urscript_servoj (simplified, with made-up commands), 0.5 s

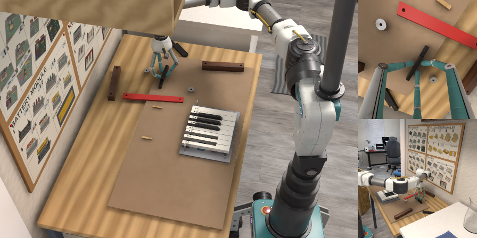R joints 94 70 -91 85 -90 88 -153, 547 -433 38, 0 0 -100, 98 -22 0, 25, tips 0 -19 199, 17 9 199, -17 9 199. Torso joints 285. Base. Camera 419 1043 1513, 3 -64 -77, -100 -3 -1
servoj([1.6364, 1.2201, -1.5875, 1.4781, -1.5781, 1.5286, -2.6665])
rq_move(218)
set_thumb([0.000, -0.019, 0.199])
set_index([0.017, 0.009, 0.199])
set_middle([-0.017, 0.009, 0.199])
set_torso([0.285])
set_base([0.000, 0.000, 0.0000])

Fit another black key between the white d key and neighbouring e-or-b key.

servoj([1.6350, 1.2227, -1.5875, 1.4801, -1.5785, 1.5258, -2.6670])
rq_move(231)
set_thumb([0.000, -0.017, 0.199])
set_index([0.014, 0.008, 0.199])
set_middle([-0.014, 0.008, 0.199])
set_base([0.000, 0.000, 0.0001])
